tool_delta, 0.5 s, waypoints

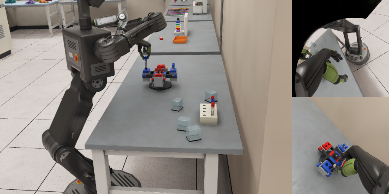R -29 559 2005, 4 100 0, 99 -4 11, 3, tips 16 34 124, 16 59 126, 6 45 63, -10 43 56, -22 42 51. L -217 562 2238, 0 100 0, 16 0 99, 55, tips 15 -12 124, 24 -81 125, 6 -82 126, -10 -40 66, -22 -39 59. Base. Camera 1606, -2 38 92, 100 5 0

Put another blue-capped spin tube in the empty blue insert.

R500498544501500500497t501513496i502487496m500500500r500499500l501499500 L500500500500500500501t499501500i500499500m500499500r500500500l501500499 B500500500
